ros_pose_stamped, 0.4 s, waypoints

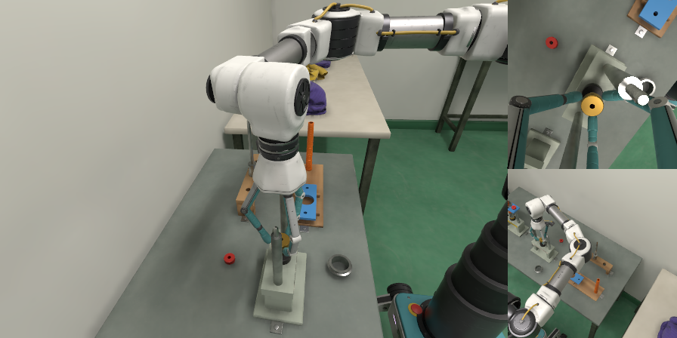R 522 137 148, 0 0 -100, -100 5 0, 35, tips 0 -24 199, 21 11 199, -20 12 199. Base. Camera 489 481 560, 17 -80 -57, -98 -16 -7
pose: {position: {x: 0.5217, y: 0.1373, z: 0.1484}, orientation: {x: 0.689, y: -0.725, z: 0.000, w: 0.001}}
gripper: {position: 0.0348}
thumb: {thumb_x: 0.0000, thumb_y: -0.0242, thumb_z: 0.1989}
index: {index_x: 0.0208, index_y: 0.0112, index_z: 0.1992}
middle: {middle_x: -0.0203, middle_y: 0.0121, middle_z: 0.1995}
base: {forward: 0.0000, left: 0.0000, turn_left: 0.000}

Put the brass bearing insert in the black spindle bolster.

pose: {position: {x: 0.5211, y: 0.1380, z: 0.1582}, orientation: {x: 0.689, y: -0.725, z: 0.000, w: 0.001}}
gripper: {position: 0.0392}
thumb: {thumb_x: 0.0000, thumb_y: -0.0254, thumb_z: 0.1988}
index: {index_x: 0.0226, index_y: 0.0124, index_z: 0.1992}
middle: {middle_x: -0.0226, middle_y: 0.0133, middle_z: 0.1995}
base: {forward: 0.0001, left: 0.0000, turn_left: 0.000}
